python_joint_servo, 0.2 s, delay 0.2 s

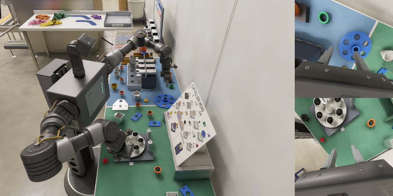R joints 135 54 -123 131 -61 25 -99, 405 -282 1010, 1 27 -96, 100 -4 0, 46. L joints 127 65 -132 104 -76 9 -29, 469 516 934, 8 3 -100, 44 -90 1, 64. Torso joints 672. Base. Camera 648 -809 1869, -19 75 -64, 96 27 3
right.servo_j([2.351, 0.944, -2.150, 2.290, -1.058, 0.434, -1.729])
right.gripper.move(0.046)
left.servo_j([2.224, 1.128, -2.306, 1.807, -1.332, 0.150, -0.506])
left.gripper.move(0.064)
torso.move(0.672)
base.move(0.000, 0.000, 0.000)

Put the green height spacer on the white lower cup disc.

right.servo_j([2.375, 0.962, -2.156, 2.254, -1.099, 0.471, -1.785])
left.servo_j([2.044, 1.074, -2.357, 1.305, -1.255, 0.285, -0.806])
